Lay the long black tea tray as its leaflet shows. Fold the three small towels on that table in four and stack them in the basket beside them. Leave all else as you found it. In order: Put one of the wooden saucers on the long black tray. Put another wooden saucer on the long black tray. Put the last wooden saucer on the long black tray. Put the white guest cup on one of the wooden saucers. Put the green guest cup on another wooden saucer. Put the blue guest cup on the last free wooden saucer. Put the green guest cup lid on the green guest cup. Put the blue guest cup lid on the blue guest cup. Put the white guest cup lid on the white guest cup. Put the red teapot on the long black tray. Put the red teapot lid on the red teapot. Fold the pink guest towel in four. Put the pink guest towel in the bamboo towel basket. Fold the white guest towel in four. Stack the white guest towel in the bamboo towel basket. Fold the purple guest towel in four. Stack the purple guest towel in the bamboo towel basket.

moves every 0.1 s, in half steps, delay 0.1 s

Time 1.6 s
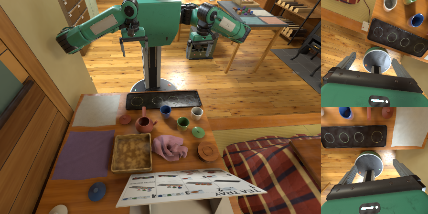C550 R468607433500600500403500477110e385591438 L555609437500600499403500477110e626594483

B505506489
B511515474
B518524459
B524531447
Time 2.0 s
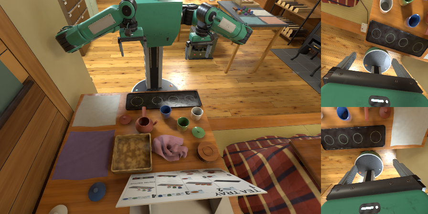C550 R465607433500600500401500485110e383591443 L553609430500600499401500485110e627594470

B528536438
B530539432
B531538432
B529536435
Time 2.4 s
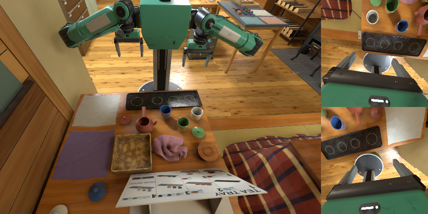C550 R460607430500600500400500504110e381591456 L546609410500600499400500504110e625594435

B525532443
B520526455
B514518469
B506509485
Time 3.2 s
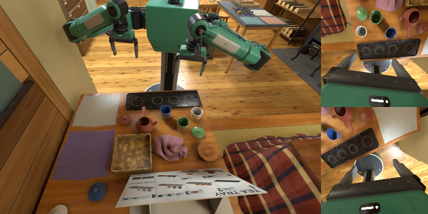C550 R455606430500600499402500519110e381591467 L537609398500600499402500519110e620594410

hold
hold
hold
hold
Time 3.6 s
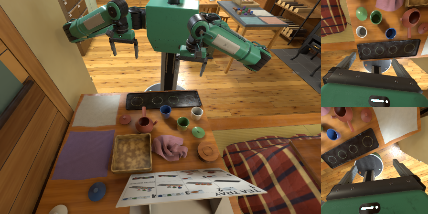C550 R456607429500600500402500519110e382591467 L537609397500600499402500519110e620594410

hold
L504504491500502500500e510490503
L508512479500506500500e517478506
L515522461500508500500e522474511
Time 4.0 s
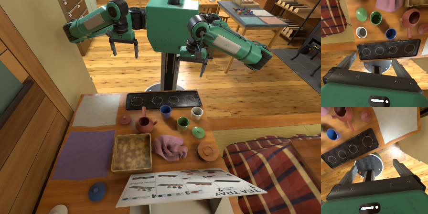C550 R456607429500600500402500519110e382591467 L538611395500600500402500521110e622592411

L521532443500512500500e528470511
Re501504498 L524538434500514500500e525464512
L525538432499516502500e515468510
L524540429500516500500
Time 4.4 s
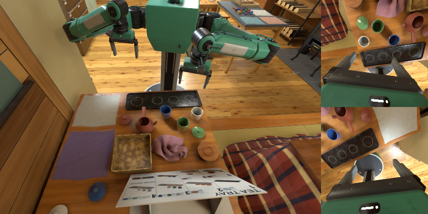C550 R456607429500600500402500519110e382591467 L543619381500600500405500531110e627585414

L524536429498516499500
L523540431497516501500
L525540432497514501500
L524540429500514500500
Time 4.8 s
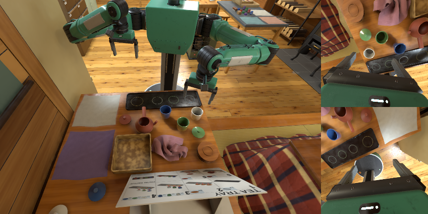C550 R456607429500600500402500519110e382591466 L548628365500600500409500542110e626589413

L523540431500516500500e480514490
L523540431498516499500e478512489
L523540431498516499500e472514489
L523542431498516499500e467516486
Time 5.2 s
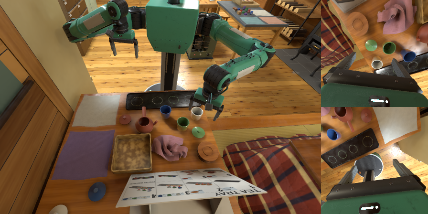C550 R456607429500600500402500519110e382591467 L553637349500600501415500553110e622592411

L521540430497516501500
L522540433497516501500
L521546435500516500500
L519556443500512500500
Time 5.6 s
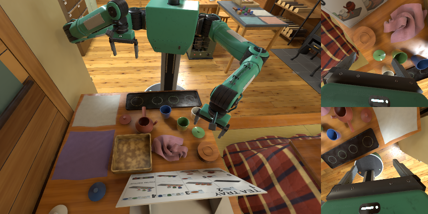C550 R456607429500600500402500519110e382591467 L558646334500600501422499563110e614595408

L517562452498508499500
L514562467
L510558480
L504544491
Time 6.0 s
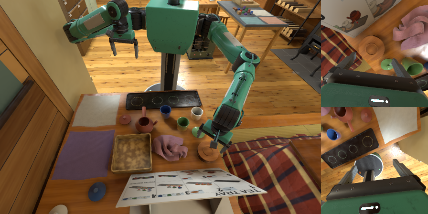C550 R456607429500600500402500519110e382591467 L562660325500600500424500566110e607602407

L502526496
hold
hold
L501498503
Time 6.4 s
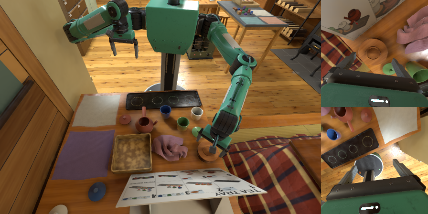C550 R456607429500600500402500519110e382591467 L562664325500600500424500565110e606603407

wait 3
L501496503
hold
L500496504
hold
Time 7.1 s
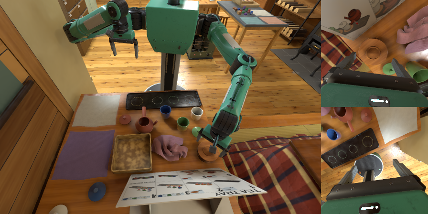C550 R456607429500600500402500519110e382591467 L562663325500600500424500565110e606603407

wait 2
L502500501
L502504501
L502508501
L503508499
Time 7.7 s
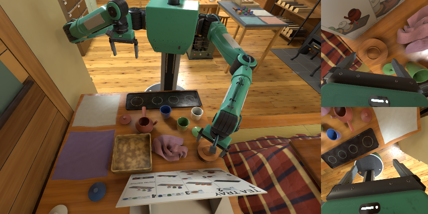C550 R456607429500600500402500519110e382591467 L562664325500600500424500565110e606604407

L503508499
L502508501
L502510501
L500510500
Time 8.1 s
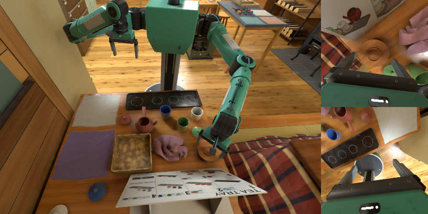C550 R456607429500600500402500519110e382591467 L562667324500600500424500565110e605605407

L500510500
L502508501
L501508503
L501508503
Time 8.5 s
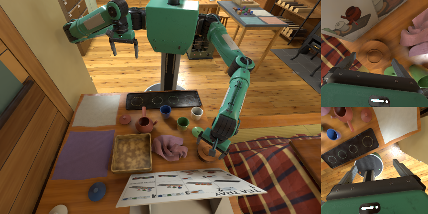C550 R456607429500600500402500519110e382591467 L563669324500600500424500565110e605606407

L501510503
L501510503
L499508502
L499506502
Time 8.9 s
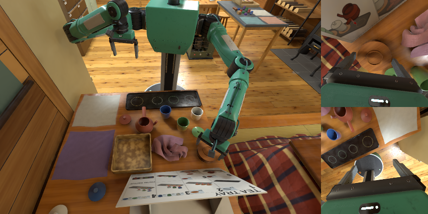C550 R456607429500600500402500519110e382591467 L563672324500600500424500565110e604608407

L501504503
hold
hold
L501498503500500500497
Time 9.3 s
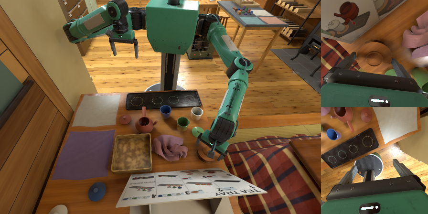C550 R456607429500600500402500519110e382591467 L563673324500600500424500565110e604608407

hold
L501498503500500500497
hold
L501498503500500500497
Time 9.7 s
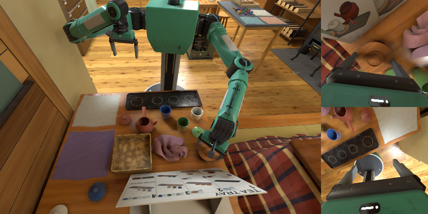C550 R456607429500600500402500519110e382591467 L563673324500600500424500565103e604608407

hold
L499498502499500502497
hold
L501498503500500500497
L501498503500500500497
L501498503500500500497
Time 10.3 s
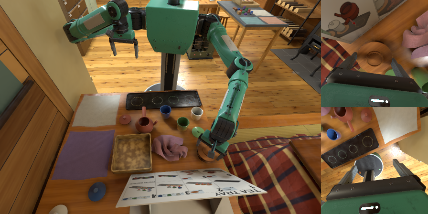C550 R456607429500600500402500519110e382591467 L563673324500600500424500565103e604608407

hold
L501498503500500500497
hold
L501494503
L501488503
L501476503
L501464503
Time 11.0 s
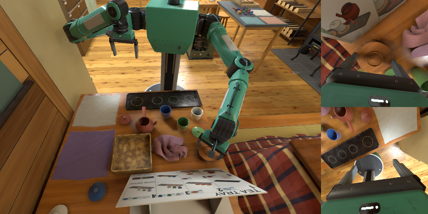C550 R456607429500600500402500519110e382591467 L563671324500600500424500565103e604607407

L499456502
L499454502
L498454504
L499454506e497472496
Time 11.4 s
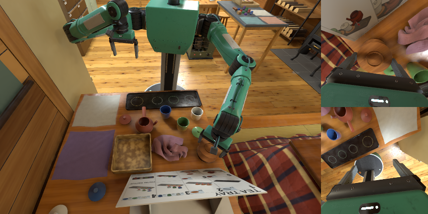C550 R456607429500600500402500519110e382591467 L562661324500600500424500566103e605603407

L497456510e499476497
L492458516
L481462529
L472466544
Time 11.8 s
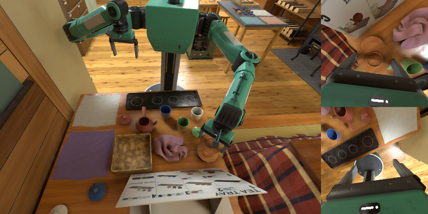C550 R456607429500600500402500519110e381591467 L560653327500600500424500565103e609599407

L466476557
L460488563
L457498566
L458500567e512502503
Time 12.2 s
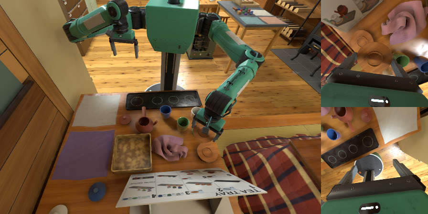C550 R456607429500600500402500519110e381591467 L551650340500600500424500565103e614599409

L458500567
L459498565
L457500566
L457498566
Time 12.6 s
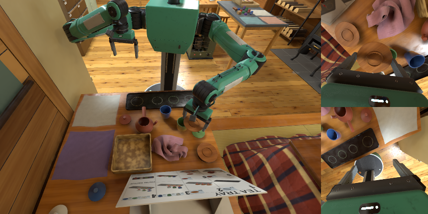C550 R456607429500600500402500519110e382591467 L542650354500600500424500565103e616600409

L457498566
L459498565
L459500565e488502497
L459500565
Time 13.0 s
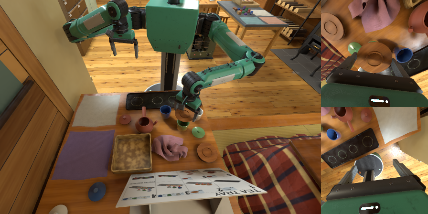C550 R456607429500600500402500519110e382591467 L533650368500600500424500565103e615601409

L457498566
L457498566
L459498565
L459500565
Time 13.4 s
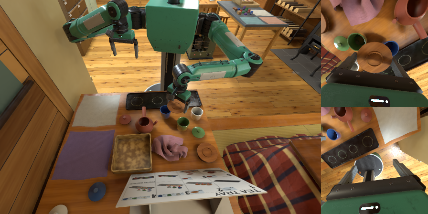C550 R456607429500600500402500519110e382591467 L523650381500600500424500565103e612602408

L459500565
L458498567e466502492
L458498567e466500492
L458498564
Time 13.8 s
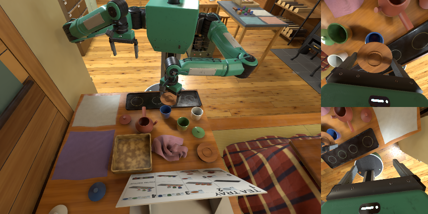C550 R456607429500600500402500519110e382591467 L514651395500600500424500565103e605603407

L459500565
L459502565
L461510561
L466522557
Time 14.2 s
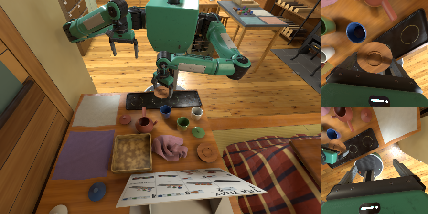C550 R456607429500600500402500519110e382591467 L504652409500600500424500565103e596605405

L474534545
L482542531
L491546518
L497550512
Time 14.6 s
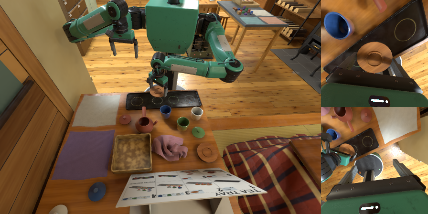C550 R455607429500600500402500519110e382591467 L499661416500600500424500565103e591611406

L498548508e496522505
L499544506e496520505
L500532504e498516504
L500520504
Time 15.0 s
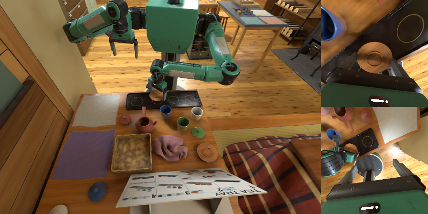C550 R455607429500600500402500519110e382591467 L499671417500600500424500565103e591615407

L501508503
L501502503
hold
hold
hold
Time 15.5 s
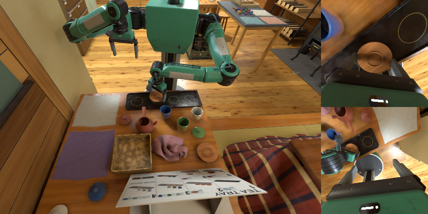C550 R456607429500600500402500519110e382591467 L499672417500600500424500565103e590616407

L502500501
L502504501
L504506500
L504508500
L503508499
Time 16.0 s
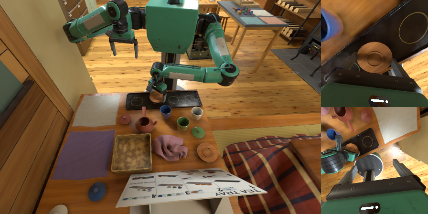C550 R456607429500600500402500519110e382591467 L499674417500600500424500565103e591617407

L502508501
L502508501
L502508501
L503506499
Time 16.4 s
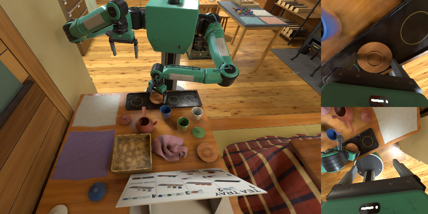C550 R456607429500600500402500519110e382591467 L499676417500600500424500565103e591618407

hold
L504500502
L501502503
L501502503
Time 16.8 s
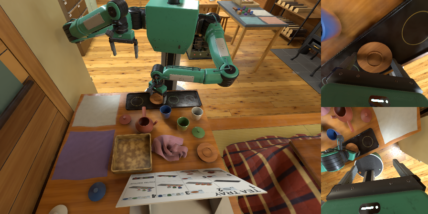C550 R456607429500600500402500519110e382591467 L499677417500600500424500565103e591618408

hold
L502500501
L502502501
L502502501
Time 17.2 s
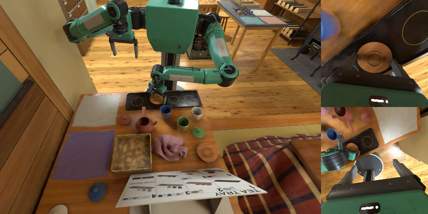C550 R456607429500600500402500519110e382591467 L499678417500600500424500565103e591619408

L502502501
hold
L501502503
hold
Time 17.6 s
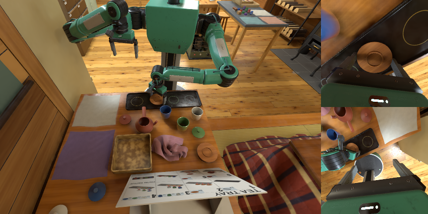C550 R456607429500600500402500519110e382591467 L499678417500600500424500565103e591619408

L502500501
L502500501
L502502501
L502502501
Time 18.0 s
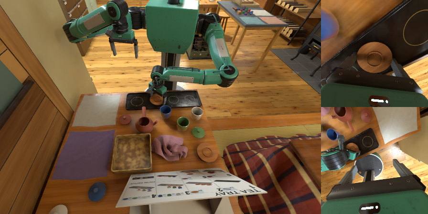C550 R456607429500600500402500519110e382591467 L499679417500600500424500565103e591619408

L502502501
L502498501
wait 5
L501498503500500500508
hold
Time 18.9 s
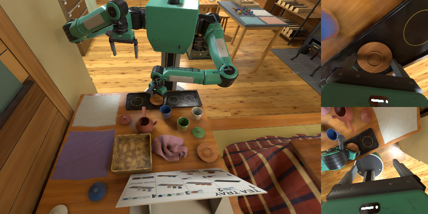C550 R456607429500600500402500519110e382591467 L499679417500600500424500565110e591619408

hold
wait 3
L502492501
L502482501
L502466501
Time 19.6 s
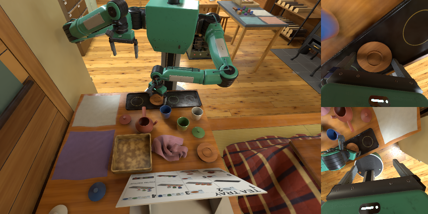C550 R456607429500600500402500519110e382591467 L499677417500600500424500565110e591619408

L502454501
L502448501
L502446501
L503444499
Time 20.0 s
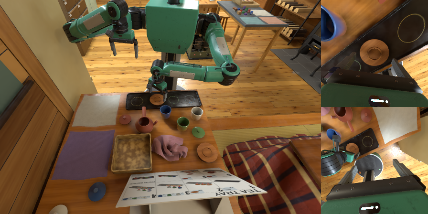C550 R456607429500600500402500519110e382591467 L499667417500600500424500565110e591614406

L507446495
L512448484
L519454474
L532462458
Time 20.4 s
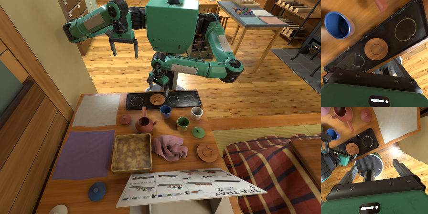C550 R455607429500600500402500519110e382591467 L501656413500600500424500565110e593608405

L544474442e544476501
L549484433
L550492431
L550498431
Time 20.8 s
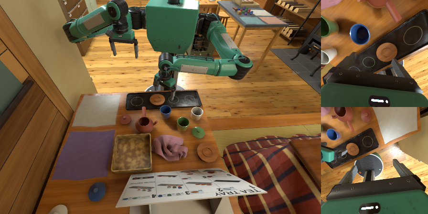C550 R456607429500600500402500519110e382591467 L511652399500600501424499565110e603604406

L550498429
L550498431
L550498431
L550498431
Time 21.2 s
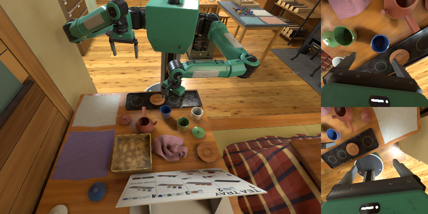C550 R456607429500600500402500519110e382591467 L522652384500600501424499566110e611603408

L550498431
L550498431e518490504
L548498430
L550496431
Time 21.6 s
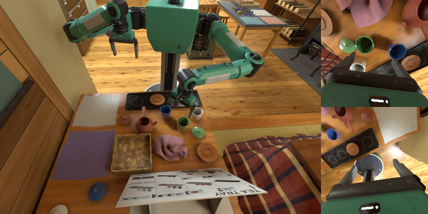C550 R456607429500600500402500519110e382591467 L533652368500600501425499566110e616602409

L550498431
L547498432
L547498432
L550496431
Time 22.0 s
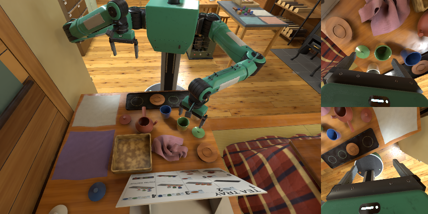C550 R456607429500600500402500519110e382591467 L544652353500600501424499566110e617601410

L550496431
L549498433
L547500432e477490493
L547506432e470494492
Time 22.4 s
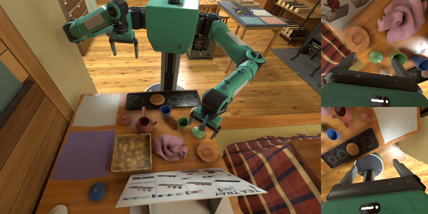C550 R456607429500600500402500519110e382591467 L555652337500600501424499566110e614600409

L544514437e466500492
L533528451
L520536468
L509546482
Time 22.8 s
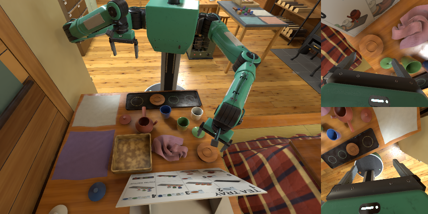C550 R456607429500600500402500519110e382591467 L562657326500600501424499566110e608601407

L503550490
L502546496
L501538498
L500526500
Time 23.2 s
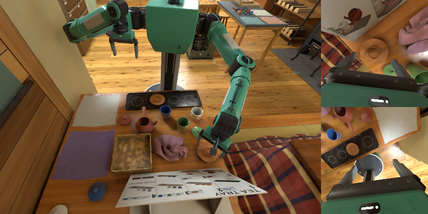C550 R456607429500600500402500519110e382591467 L563668324500600501424500565110e605606407

L500514500
L500504500
hold
hold
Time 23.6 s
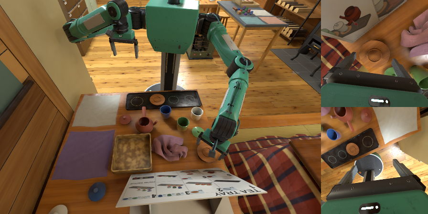C550 R456607429500600500402500519110e382591467 L562670323500600500424500565110e604607407

hold
L501500503
L501504503
L500508504
L500508504
L501508503
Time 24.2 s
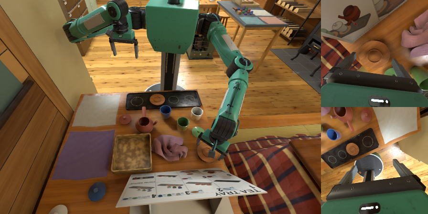C550 R456607429500600500402500519110e382591467 L562671324500600500424500565110e603608407

L501508503
L501508503
L501508503
L501508503
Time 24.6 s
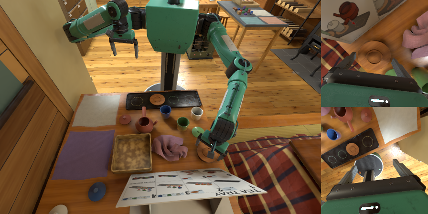C550 R456607429500600500402500519110e382591467 L563674324500600500424500565110e603609407

L501510503
L501508503
L501506503
hold
